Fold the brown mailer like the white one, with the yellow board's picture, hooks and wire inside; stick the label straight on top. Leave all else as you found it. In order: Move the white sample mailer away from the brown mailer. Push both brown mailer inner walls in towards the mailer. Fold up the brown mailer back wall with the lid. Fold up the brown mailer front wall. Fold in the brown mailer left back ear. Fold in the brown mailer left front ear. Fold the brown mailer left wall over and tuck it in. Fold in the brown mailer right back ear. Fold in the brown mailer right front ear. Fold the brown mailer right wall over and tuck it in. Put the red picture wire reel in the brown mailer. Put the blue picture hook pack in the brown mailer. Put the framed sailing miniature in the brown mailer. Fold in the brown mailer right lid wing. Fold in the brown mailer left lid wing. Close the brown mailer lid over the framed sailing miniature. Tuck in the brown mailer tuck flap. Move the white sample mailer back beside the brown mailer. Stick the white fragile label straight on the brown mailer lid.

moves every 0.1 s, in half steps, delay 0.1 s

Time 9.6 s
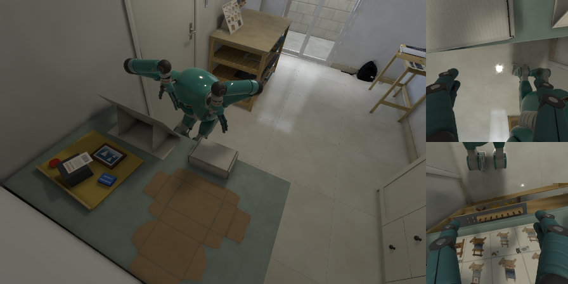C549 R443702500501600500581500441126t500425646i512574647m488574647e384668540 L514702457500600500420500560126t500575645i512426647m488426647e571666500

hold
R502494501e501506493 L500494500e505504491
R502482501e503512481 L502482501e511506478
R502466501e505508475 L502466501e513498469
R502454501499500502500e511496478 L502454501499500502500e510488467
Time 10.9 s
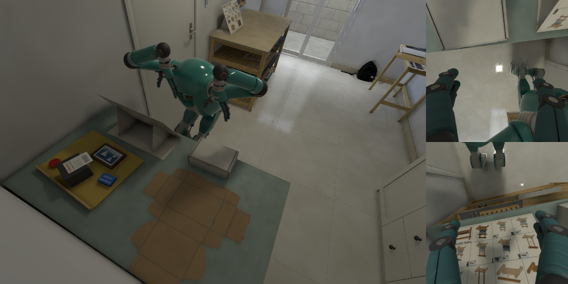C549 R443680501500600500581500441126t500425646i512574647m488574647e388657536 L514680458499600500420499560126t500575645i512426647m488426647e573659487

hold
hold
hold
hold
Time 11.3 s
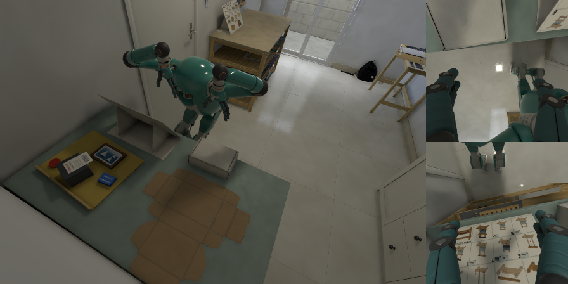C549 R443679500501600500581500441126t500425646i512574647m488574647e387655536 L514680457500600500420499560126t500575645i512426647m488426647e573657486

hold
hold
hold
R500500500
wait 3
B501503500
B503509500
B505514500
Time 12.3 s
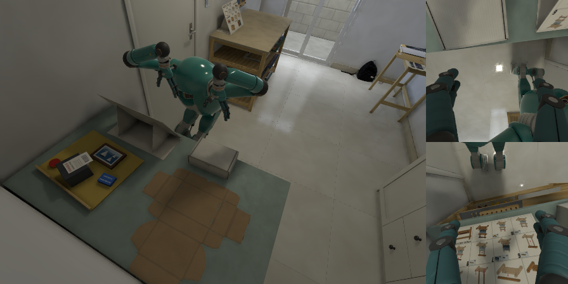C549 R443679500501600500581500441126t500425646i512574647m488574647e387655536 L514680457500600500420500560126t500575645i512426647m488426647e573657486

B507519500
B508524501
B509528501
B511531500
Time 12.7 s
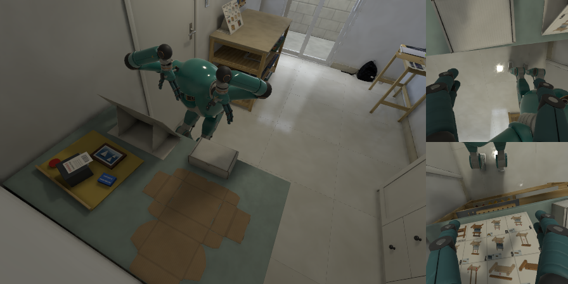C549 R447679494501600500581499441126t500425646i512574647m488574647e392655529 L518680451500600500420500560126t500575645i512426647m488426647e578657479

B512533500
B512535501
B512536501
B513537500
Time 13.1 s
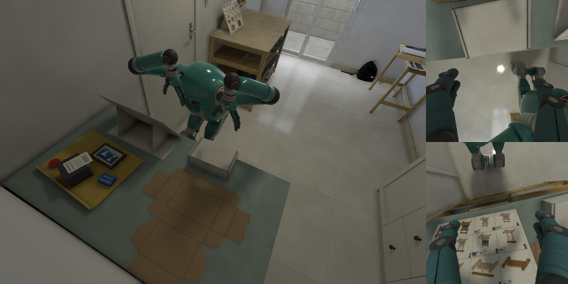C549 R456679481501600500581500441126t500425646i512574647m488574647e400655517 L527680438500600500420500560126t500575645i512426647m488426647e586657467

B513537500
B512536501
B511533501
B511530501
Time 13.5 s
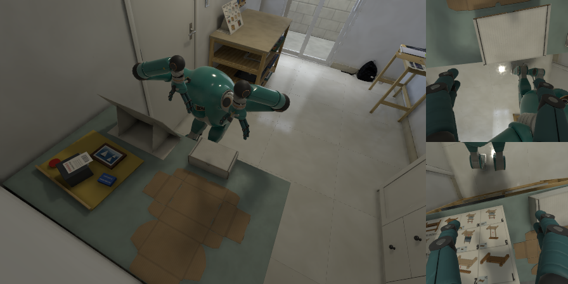C549 R466679467501600500581500441126t500425646i512574647m488574647e410655503 L537680424500600500420499560126t500575645i512426647m488426647e596657453

B510527500
B508523500
R500500500 L500500500 B506519500
B505514500
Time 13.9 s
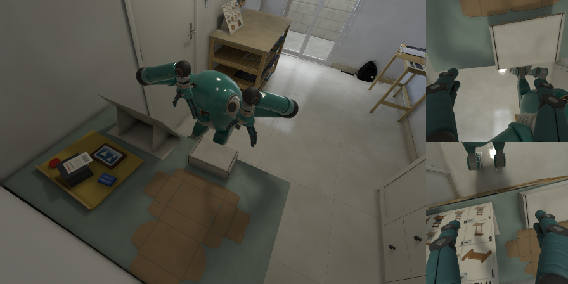C549 R473679456501600500581500441126t500425646i512574647m488574647e417655492 L544680414499600500420499559126t500575645i512426647m488426647e603657443

B503509500
hold
hold
hold
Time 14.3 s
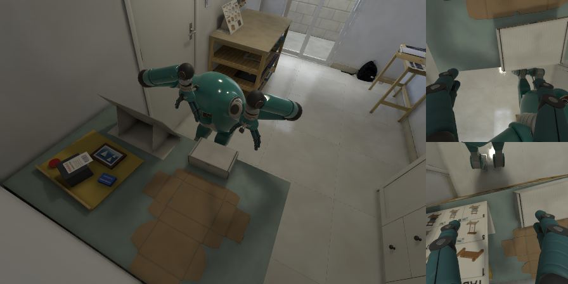C549 R476679453500600500581500441126t500425646i512574647m488574647e420655489 L547680410499600500420499559126t500575645i512426647m488426647e606657439

hold
L498502496502498501500
L498504493500492503500
L495506490500486506500e501510493
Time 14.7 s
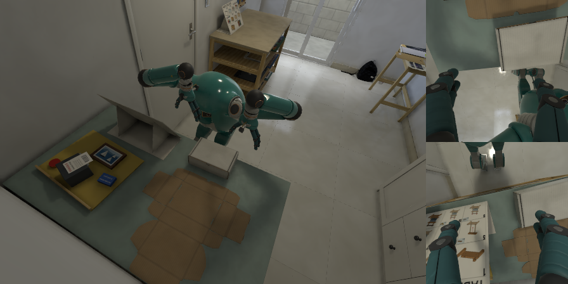C549 R476679453501600500581500441126t500425646i512574647m488574647e420655489 L547680410499600501419499559126t500575645i512426647m488426647e606657439

L492510488502482507500e500514487
L489514482503478508500e500516484
L484516479505472510500e499516483
L481518476507466511500e497520482
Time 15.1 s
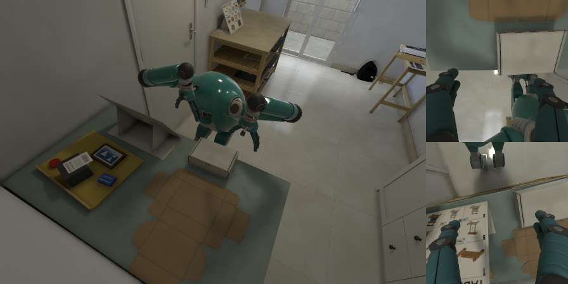C549 R476679453501600500581500441126t500425646i512574647m488574647e420655489 L545682407494600502412494548126t500575645i512426647m488426647e606659437

L477520472508462512500e497524479
L473522469508458512500e495528475
L468526467510454513500e494528474
L463528466512452513500e489526472
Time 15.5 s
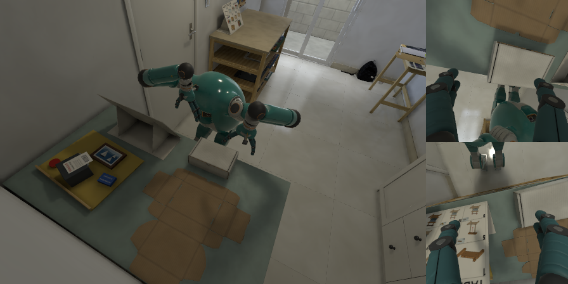C549 R476679453501600500581500441126t500425646i512574647m488574647e420655489 L540686402485599505404484521126t500575645i512426647m488426647e605664432

L459528465514448512500
L452532464517446511500
L446532465519444511500e476528466
L440532465521442510500e472524465
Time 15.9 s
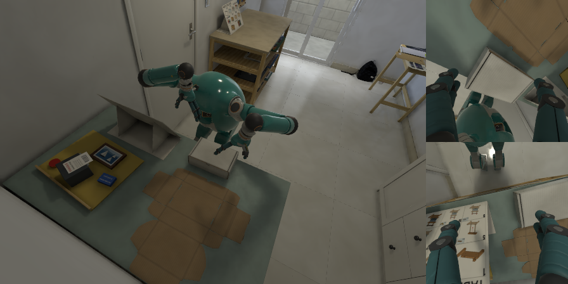C549 R476679453501600500581500441126t500425646i512574647m488574647e420655489 L530692394474596507405476482126t500575645i512426647m488426647e602670426

L435532468520442507500e467522464
L430534472522440505500e466522466
L424534472525440505500e460518466
L420532477526440504500e455512467
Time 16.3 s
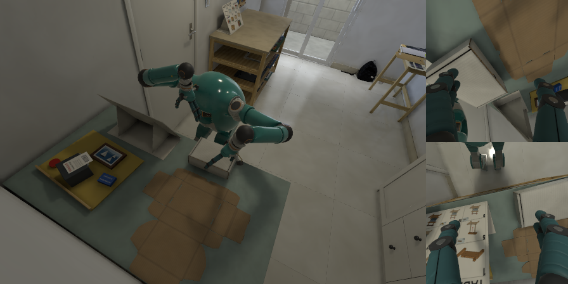C549 R476679453501600500581500441126t500425646i512574647m488574647e420655489 L516699388465593510423478440126t500575645i512426647m488426647e595676418

L418530480526440501500e451508468
L418528482524440500500e447502470
L415526485521442500500e448502474
L416524491520442498500e444496476
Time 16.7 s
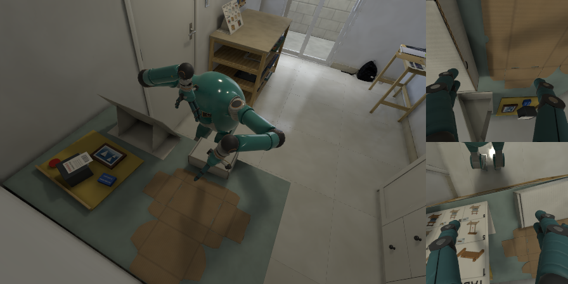C549 R476679453501600500581500441126t500425646i512574647m488574647e420655489 L498706383461591511457492410126t500575645i512426647m488426647e584678411

L417522492518444497500e446494480
L419518494517444499500e442490482
L422518496515446497500e445486487
L426514497513448498500e447480491
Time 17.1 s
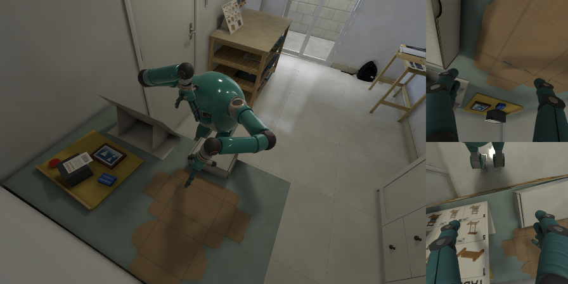C549 R476679453501600500581500441126t500425646i512574647m488574647e420655489 L480711382459591506497506400126t500575645i512426647m488426647e571677406

L430510498511450499500e447478494
L436508501510452501500e450478497
L441506502507456501500e453478499
L445504500506458502500e456476502
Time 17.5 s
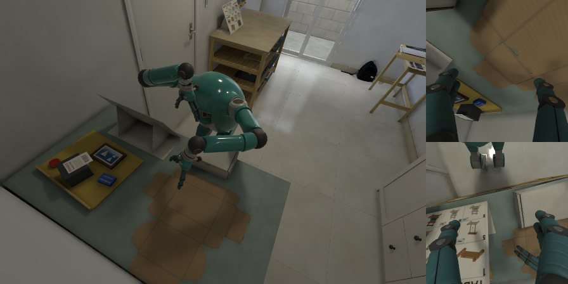C549 R476679453501600500581500441126t500425646i512574647m488574647e420655489 L465713381459591499534514407126t500575645i512426647m488426647e560672405

L450502500504462501500e458478503
L456500499503464503500e462480504
L462498499502468504500e468478507
L467498498502472504500e472478508
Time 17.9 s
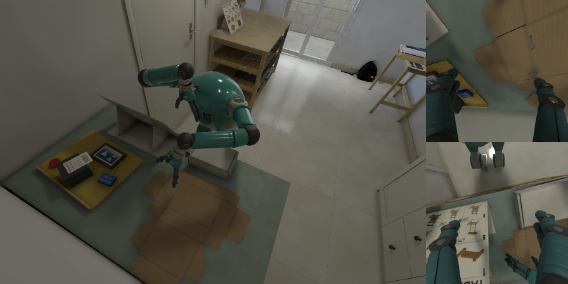C549 R476679453501600500581500441126t500425646i512574647m488574647e420655489 L454714381460591490559517421126t500575645i512426647m488426647e550667405

L471496497500476503500e475482508
L476496498500480503500e481484507
L481498497500482503500e485488505
L486496498499486504500e486490504
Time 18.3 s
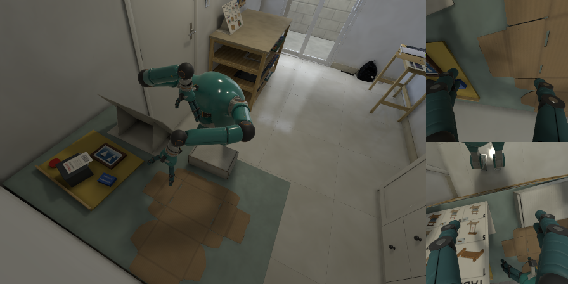C549 R476679453501600500581500441126t500425646i512574647m488574647e420655489 L447713380460590483573520435126t500575645i512426647m488426647e544663407

L490498499499492502500e492494503
L494498500500496500500e497496503
hold
L500500500
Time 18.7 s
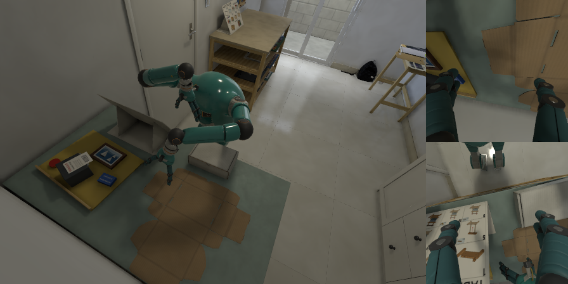C549 R476679453501600500581500441126t500425646i512574647m488574647e420655489 L445713380460590480577521439126t500575645i512426647m488426647e542662408

hold
hold
L471512488495498506500
L444524476491498511500
L432530471489496509500
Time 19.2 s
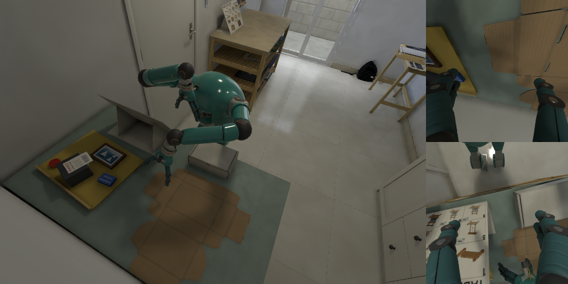C549 R476679453501600500581500441126t500425646i512574647m488574647e420655489 L441714379458588478576521439126t500575645i512426647m488426647e541662408

L432528471488496511500
L435530471488496511500
L441536468488496511500
L452546470489498509500
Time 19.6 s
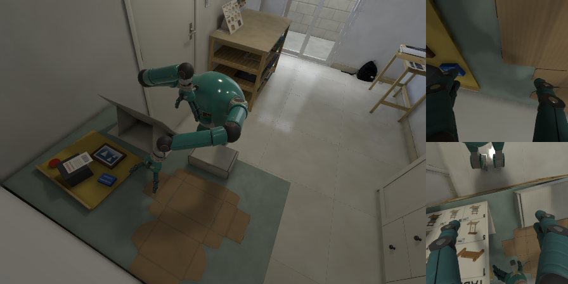C549 R476679453500600500581500441126t500425646i512574647m488574647e420655489 L427720372452582470576522439126t500575645i512426647m488426647e529667408

L468554473491498508500
L485544484
L497526495
L500514500
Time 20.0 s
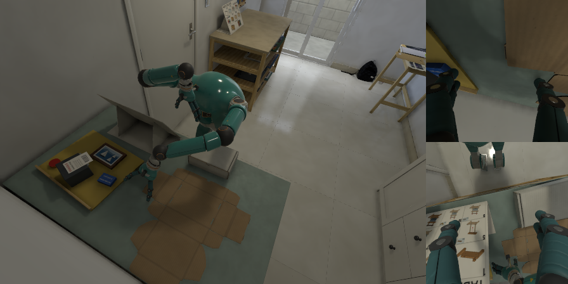C549 R476679453501600500581500441126t500425646i512574647m488574647e420655489 L421730368449579465576523439126t500575645i512426647m488426647e523674408

L500514500
hold
L500512500
hold
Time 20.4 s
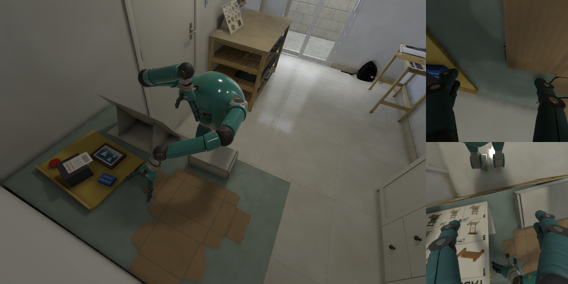C549 R476679453501600500581500441126t500425646i512574647m488574647e420655489 L421731368449578464576522439126t500576645i512426647m488426647e522675408

hold
L517508496t500498501
L532504490
L550504482e549490489
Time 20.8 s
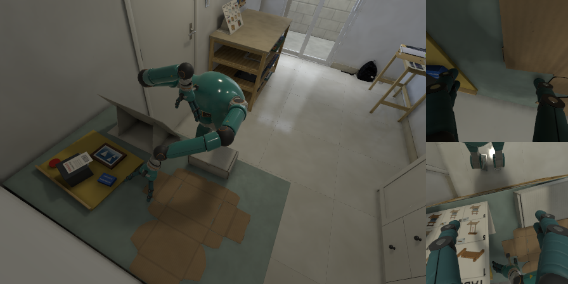C549 R476679453501600500581500441126t500425646i512574647m488574647e420655489 L422731367449578464576521439126t500574646i512426647m488426647e523675408

L560504475
L565506474t500502499
L565506474t500503499
L566506475t500504498
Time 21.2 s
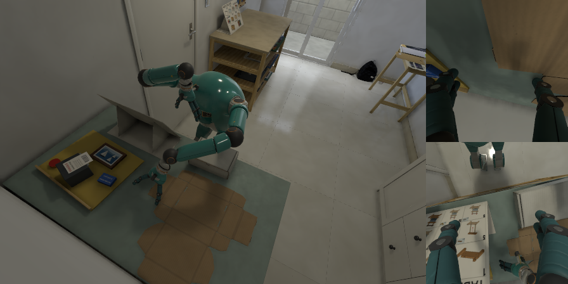C549 R476679453501600500581500441126t500425646i512574647m488574647e420655489 L434731363449578465576522439126t500572647i512426647m488426647e533673405

L566506475
L565506474t500504498
L565506474t500504498
L565506474
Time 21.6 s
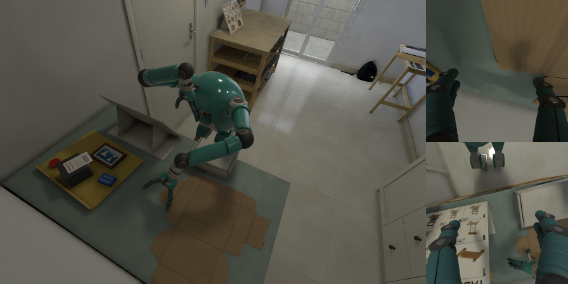C549 R476679453501600500581500441126t500425646i512574647m488574647e420655489 L447731357449578465576522439126t500574646i512426647m488426647e545673404

L560506475t500504499
L540506484
L517502496
L499478504t500501499e499484504
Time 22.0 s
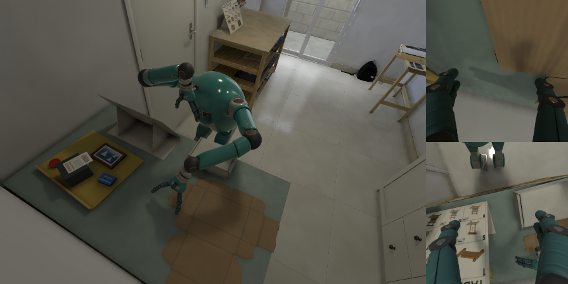C549 R476679453501600500581500441126t500425646i512574647m488574647e420655489 L457731353449578465576522439126t500577645i512426647m488426647e555674404

L494450510500502500500
L514420530500514497500t500499500
L541406548498528493500t500498501
L557406559495536490500
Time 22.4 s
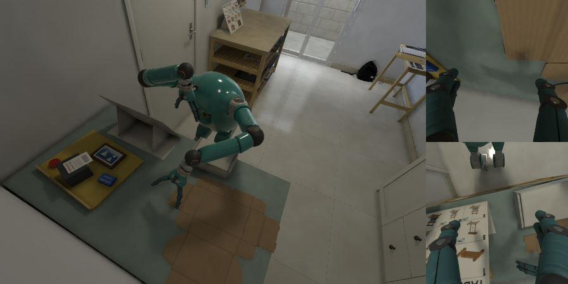C549 R476679453501600500581500441126t500425646i512574647m488574647e420655489 L460716359448580469570520431126t500577645i512426647m488426647e560668406

L560416565495540490500
L569446577495548488500
L579478586495556485500
L584498590493558484500
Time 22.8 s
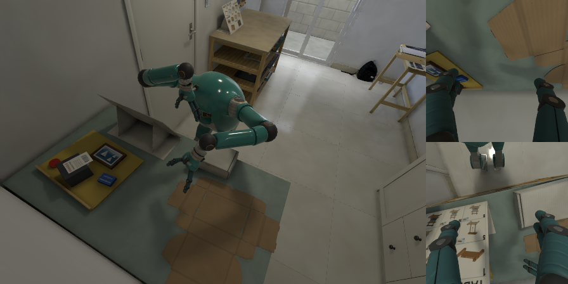C549 R476679453501600500581500441126t500425646i512574647m488574647e420655489 L472704373446582481549512413126t500575645i512426647m488426647e572665410

L585504591493558484500e572504533
L584506593493558484500e566506533
L584506593495558485500e561508533
L584508593496558483500
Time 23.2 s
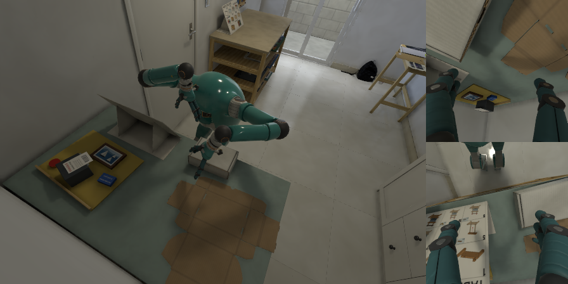C549 R476679453501600500581500441126t500425646i512574647m488574647e420655489 L493705395453588500504502400126t500575645i512426647m488426647e591667418

L584508593494560482500
L582506591493560484500
L576506586495554485500
L548504554498534490500
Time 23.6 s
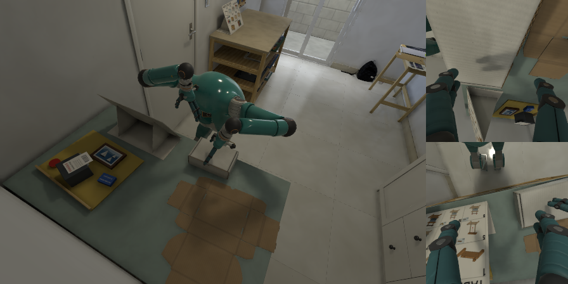C549 R476679453501600500581500441126t500425646i512574647m488574647e420655489 L509706412464593511468499405126t500575645i512426647m488426647e599670423

L517502520
hold
L500502500
hold
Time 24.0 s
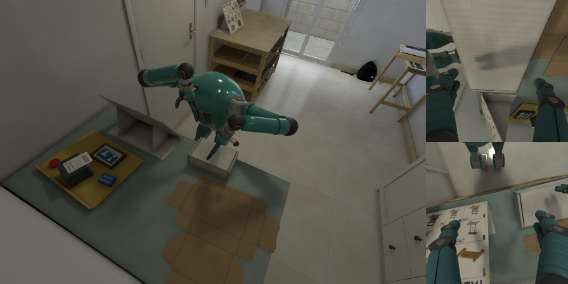C549 R476679453501600500581500441126t500425646i512574647m488574647e420655489 L513707417468594514458499409126t500575645i512426647m488426647e603671426

Lt500504498i500495498m500495498
Lt500514492i500486493m500486493
Lt500522484i500477486m500477486
Lt500522482i500477484m500477484
Lt500515487
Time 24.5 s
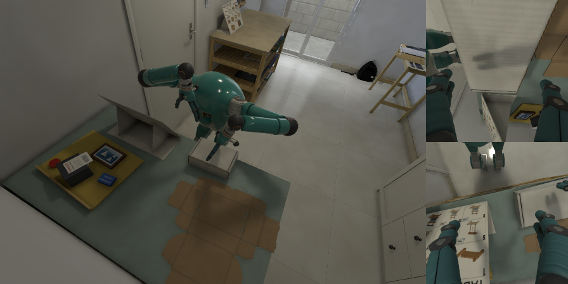C549 R476679453501600500581500441126t500425646i512574647m488574647e420655489 L513707417468594514458500409126t500591635i512409638m488409638e603671426

hold
hold
hold
L506522500
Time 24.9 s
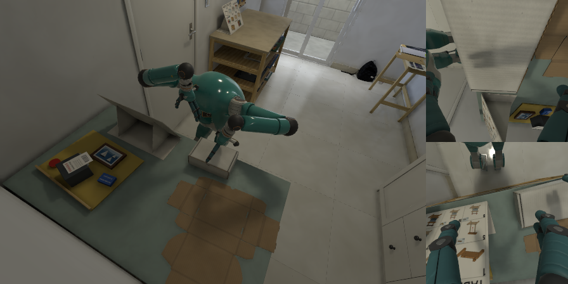C549 R476679453501600500581500441126t500425646i512574647m488574647e420655489 L513707417468594514458500409126t500602626i512399629m488399629e603671426

L511544496
L515552495500502500500
L514550493
L508544497
